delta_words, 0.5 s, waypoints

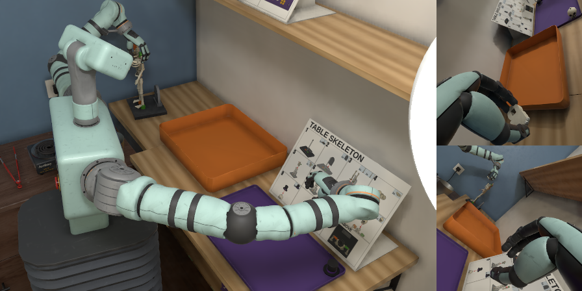R 268 796 928, -18 87 47, -31 -50 81, 25, tips 13 21 105, 17 58 105, 4 58 105. L -301 738 1643, 1 100 0, -95 1 32, 28, tips 13 -16 104, 18 -57 105, 3 -57 105. Base. Camera 1059, 1 57 82, 100 -2 0

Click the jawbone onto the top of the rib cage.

R right 0 close 1t500500500 L left 39 up 18 away 111 ccw 24 close 15t501486497i499509498m501505498 B500500500
